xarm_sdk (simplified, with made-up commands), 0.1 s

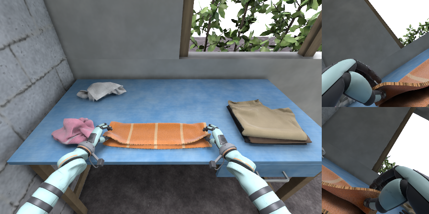R 615 -201 846, 69 34 -64, 68 0 73, 19, tips 12 23 105, 18 55 105, 3 55 105. L 622 233 846, 68 -34 -64, -68 0 -73, 15, tips 13 -26 104, 18 -53 105, 3 -53 105. Base. Head 0 32. Camera 151 0 1377, 78 0 -63, 0 -100 0
right.set_servo_cartesian([614.6, -201.3, 845.6, 131.1, -13.3, 104.8])
right.set_gripper_position(199)
right.move_thumb(12.5, 23.4, 104.8)
right.move_index(17.7, 55.0, 105.5)
right.move_middle(3.1, 54.7, 105.4)
left.set_servo_cartesian([621.5, 233.5, 846.1, -131.4, -13.5, -105.2])
left.set_gripper_position(153)
left.move_thumb(12.5, -25.9, 104.2)
left.move_index(17.8, -53.4, 104.8)
left.move_middle(3.2, -52.6, 104.7)
base.move(0.0, 0.0, 0.0)
head.move(0.0, 31.5)

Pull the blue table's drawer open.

right.set_servo_cartesian([615.6, -201.2, 846.9, 131.1, -13.3, 104.8])
right.set_gripper_position(455)
right.move_thumb(12.5, 8.4, 104.8)
right.move_index(17.7, 70.0, 105.4)
right.move_middle(3.1, 69.7, 105.4)
left.set_servo_cartesian([623.3, 233.2, 847.7, -131.4, -13.5, -105.1])
left.set_gripper_position(411)
left.move_thumb(12.5, -10.9, 104.2)
left.move_index(17.8, -67.4, 104.8)
left.move_middle(3.2, -67.6, 104.7)
base.move(0.1, -0.1, 0.0)
head.move(0.2, 31.6)
